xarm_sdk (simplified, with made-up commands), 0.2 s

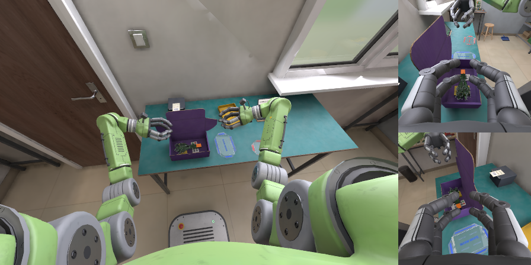R 549 -184 242, 22 85 -48, 96 -29 -7, 18, tips 18 -17 146, 18 17 146, -18 16 146, -18 -16 146. L 526 89 231, 0 -92 -38, -100 -1 0, 17, tips 19 17 147, 18 -16 146, -18 -16 146, -18 17 146. Base. Camera 105 -9 807, 56 -7 -83, -12 -99 0
right.set_servo_cartesian([548.9, -184.4, 241.9, -171.4, -60.9, 65.8])
right.set_gripper_position(121)
right.move_thumb(18.4, -17.2, 146.4)
right.move_index(18.4, 16.7, 146.3)
right.move_middle(-18.4, 16.4, 146.5)
right.move_ring(-18.4, -16.3, 146.4)
left.set_servo_cartesian([526.0, 89.3, 230.8, 179.4, -67.6, -89.2])
left.set_gripper_position(115)
left.move_thumb(18.6, 16.7, 146.5)
left.move_index(18.4, -16.3, 146.2)
left.move_middle(-18.4, -16.2, 146.2)
left.move_ring(-18.4, 16.6, 146.3)
base.move(0.0, 0.0, 0.0)

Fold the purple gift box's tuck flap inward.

right.set_servo_cartesian([573.5, -157.5, 250.3, -173.7, -67.8, 75.3])
right.move_thumb(18.4, -16.5, 146.4)
right.move_index(18.4, 17.0, 146.4)
right.move_middle(-18.4, 16.7, 146.6)
right.move_ring(-18.4, -16.7, 146.5)
left.set_servo_cartesian([551.8, 123.2, 245.3, 180.1, -69.1, -89.8])
left.set_gripper_position(117)
left.move_thumb(18.7, 17.0, 146.6)
left.move_index(18.4, -16.7, 146.3)
left.move_middle(-18.4, -16.6, 146.3)
left.move_ring(-18.4, 17.2, 146.5)
